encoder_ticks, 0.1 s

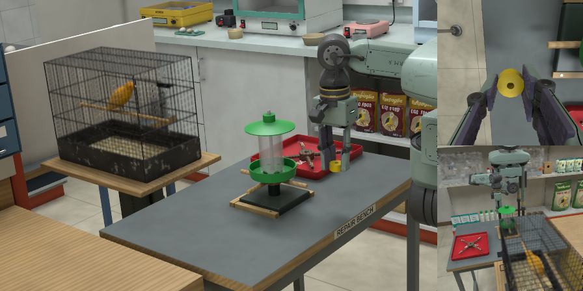R joints 87 105 -69 118 -66 100 -57, 582 -159 117, 1 0 -100, 100 6 1, 30. Torso joints 616. Base. Camera -331 1054 701, 69 -65 -33, -71 -70 -9
3035,3245,1265,3390,1294,3189,1400,30,616,0,0,2048

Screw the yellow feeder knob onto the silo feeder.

3008,3295,1334,3305,1357,3257,1145,0,616,0,0,2048
